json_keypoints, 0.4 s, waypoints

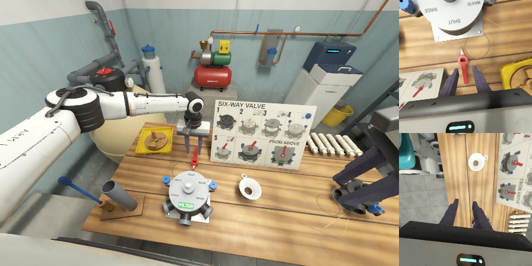R 320 -300 278, 0 0 -100, 98 -19 0, 42. L 518 97 70, -7 1 -100, -5 100 1, 41. Base. Head 9 46. Camera 150 12 586, 68 11 -72, 16 -99 0
{"right": {"points": [319.6, -299.4, 397.8, 289.3, -293.9, 277.8, 350.2, -305.8, 277.9]}, "left": {"points": [526.3, 96.5, 189.4, 516.7, 127.9, 70.0, 520.0, 66.7, 69.4]}, "base": [0.0, 0.0, 0.000], "head": [0.156, 0.804]}

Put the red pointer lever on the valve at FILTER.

{"right": {"points": [319.5, -299.1, 398.3, 289.2, -293.5, 278.2, 350.1, -305.4, 278.3]}, "left": {"points": [531.3, 91.3, 144.1, 524.1, 123.4, 24.7, 526.7, 62.2, 23.8]}, "base": [-0.1, 0.2, 0.000]}
